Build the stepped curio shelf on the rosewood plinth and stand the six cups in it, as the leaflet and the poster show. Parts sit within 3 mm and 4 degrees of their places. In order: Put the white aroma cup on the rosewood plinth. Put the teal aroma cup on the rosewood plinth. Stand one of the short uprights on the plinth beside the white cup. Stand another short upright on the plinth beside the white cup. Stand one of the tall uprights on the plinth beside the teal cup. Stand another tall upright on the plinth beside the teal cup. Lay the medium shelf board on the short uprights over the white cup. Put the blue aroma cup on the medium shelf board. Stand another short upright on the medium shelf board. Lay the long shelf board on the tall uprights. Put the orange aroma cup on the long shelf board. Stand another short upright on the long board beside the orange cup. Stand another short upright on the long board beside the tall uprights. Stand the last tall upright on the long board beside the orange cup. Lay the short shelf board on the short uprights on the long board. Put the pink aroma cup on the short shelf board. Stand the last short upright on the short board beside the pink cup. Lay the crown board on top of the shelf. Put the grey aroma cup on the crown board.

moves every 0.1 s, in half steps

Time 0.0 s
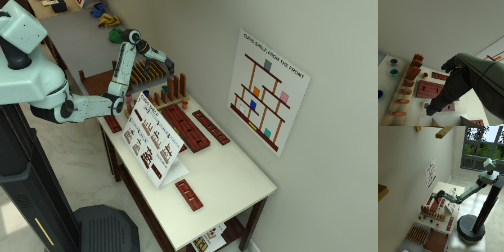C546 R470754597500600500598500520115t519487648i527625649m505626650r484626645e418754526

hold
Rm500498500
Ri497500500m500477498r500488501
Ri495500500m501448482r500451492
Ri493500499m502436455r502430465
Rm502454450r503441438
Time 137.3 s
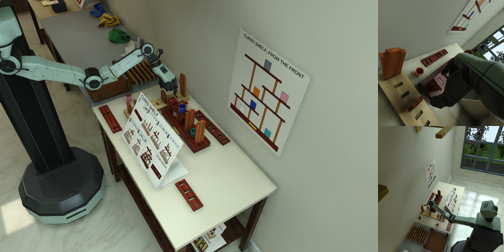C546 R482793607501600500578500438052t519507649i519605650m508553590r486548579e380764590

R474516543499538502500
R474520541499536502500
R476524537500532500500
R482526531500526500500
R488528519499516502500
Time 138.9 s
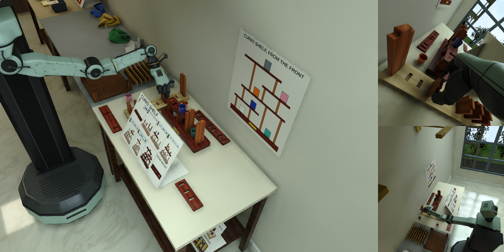C546 R475810619500600500551500414036t519519649i519595650m508553590r486548579e380756601

R500520500t501510500i501489500
R500508500t501498500i501498500
R500504500t501505499i501493499m500500499r500500499
Rt501514497i502485497m500499496r500500496
Rt501521496i502480496
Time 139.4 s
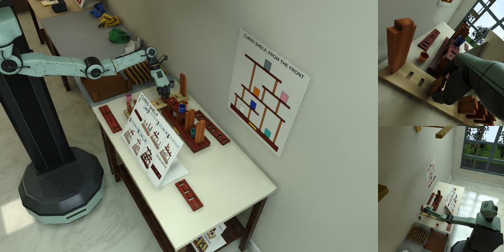C546 R475812619500600501551501414031t520520648i520590650m508552587r486548577e380755601

Rm500500496r500500496
Rt501522496i502479496m500500496r500500497
Ri503479496m500500496r500500497
Rm500500496r500501497
hold
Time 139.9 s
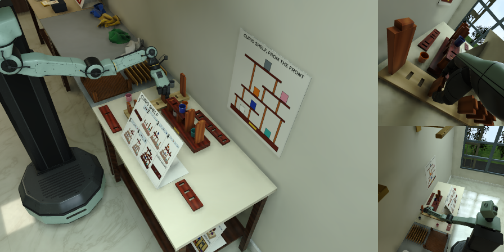C546 R475812619500600501551501414031t519521648i520590650m508552581r486549572e380755601

Rm500500496r500501497
R500496500
R500476500m500501497r500501497
R500450500
R502424496500496500500
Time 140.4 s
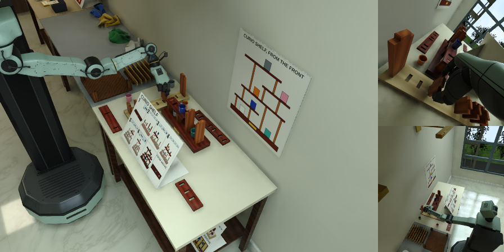C546 R475805619500600501551501414031t519521648i520590650m508553577r486550568e380755601

R502410492500492500500m500501499r500502499
R505412487499482502500
R509426482499474502500
R514448478500468500500
R515466476500464500500
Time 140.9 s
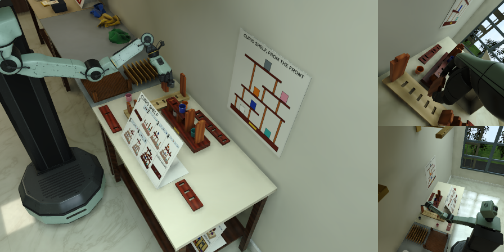C546 R478785614500600500569500428032t519521648i520590650m508554576r486552567e381757598

R516480474500462500500
R516488474500462500500
R514492473500464500500
R513494475500464500500
R516494474501462498500
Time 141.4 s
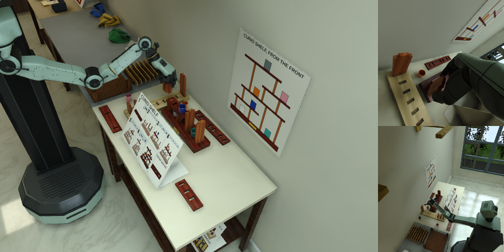C546 R482782607499600500591500458032t519521648i520590650m508554576r486552567e381763589

R516494474501462498500
R515494476500464500500
R514494473500464500500
R514494473502462501500
R514494473502462501500
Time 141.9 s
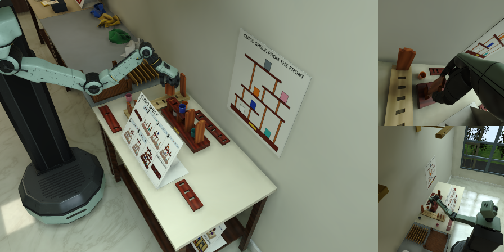C546 R486781600499600499600501493032t519521648i520590650m508554576r486552567e383766580

R516492474501464498500
R515494476501464498500
R515494476502464501500
R514494473502464501500
R514496473503462499500t503522496
